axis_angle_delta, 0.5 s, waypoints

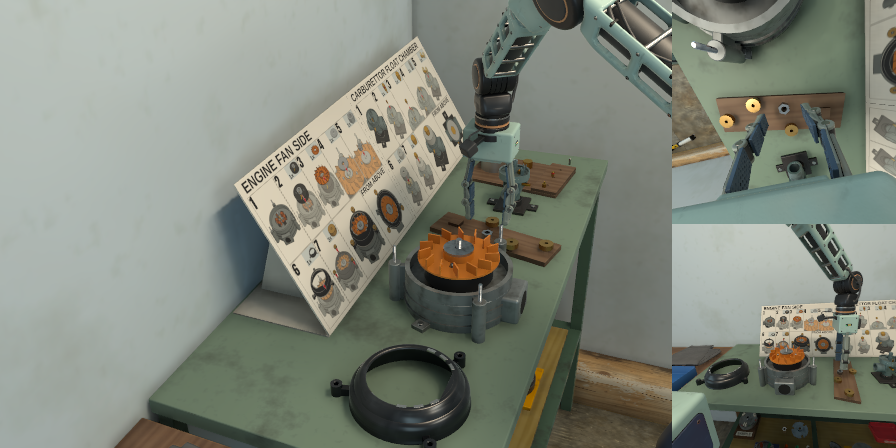R 481 -352 74, 0 0 -100, 100 1 0, 60. Base. Camera 139 925 807, 41 -76 -50, -90 -44 -6

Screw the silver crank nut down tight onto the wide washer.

position: 0.0 0.0 -2.2; rotation: -0.70 -0.59 0.41 0.2; gripper: 3.2
base: 0.0 0.0 0.0
